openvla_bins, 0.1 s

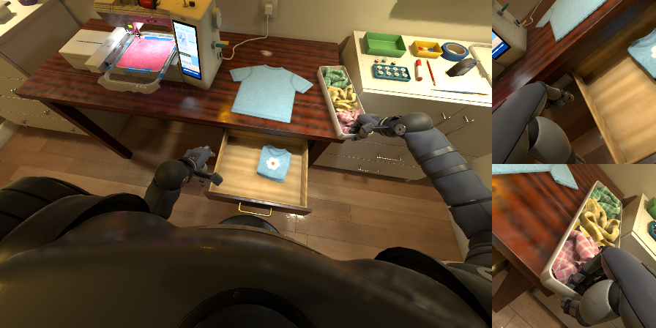R 431 -115 677, 0 42 91, -5 -91 42, 7, tips 16 34 124, 21 55 126, 4 56 126, -13 60 121, -28 59 109. L -141 16 619, 0 41 91, -19 90 -40, 96, tips 15 12 123, 21 -106 124, 4 -106 125, -13 -107 122, -28 -104 102. Base. Camera 802, 0 -42 -91

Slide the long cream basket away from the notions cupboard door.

128 128 128 128 128 128 0 128 129 128 128 130 128 128 126 128 128 127 128 128 127 128 128 128 128 128 128 128 255 128 128 128 128 128 128 128 128 128 128 128 128 128 128 128 128 128 128
